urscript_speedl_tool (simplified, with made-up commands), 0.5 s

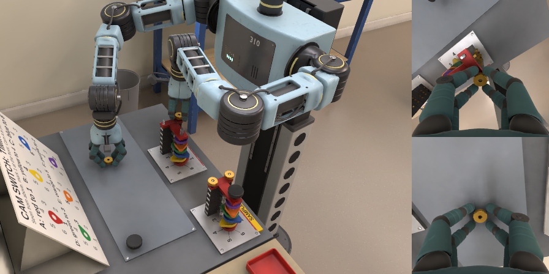R -210 864 869, 0 100 0, -97 0 -23, 18, tips 19 -17 131, 19 17 131, -19 17 131, -19 -17 131. L -12 744 951, 0 100 0, 7 0 100, 5, tips 18 11 131, 19 -11 131, -19 -11 131, -19 11 131. Camera 887, 6 65 75, 100 -9 0

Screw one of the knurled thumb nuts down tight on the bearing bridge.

right: speedl(in_tool([0.000, 0.000, 0.000, 0.00, 0.00, 0.00]), a=5)
right: rq_move(214)
right: set_thumb([0.000, 0.000, 0.000])
right: set_index([0.000, 0.000, 0.000])
right: set_middle([0.000, 0.000, 0.000])
right: set_ring([0.000, 0.000, 0.000])
left: speedl(in_tool([-0.001, -0.001, -0.001, 0.00, 0.00, -2.19]), a=5)
left: rq_move(242)
left: set_thumb([0.000, 0.000, 0.000])
left: set_index([0.000, 0.000, 0.000])
left: set_middle([0.000, 0.000, 0.000])
left: set_ring([0.000, 0.000, 0.000])
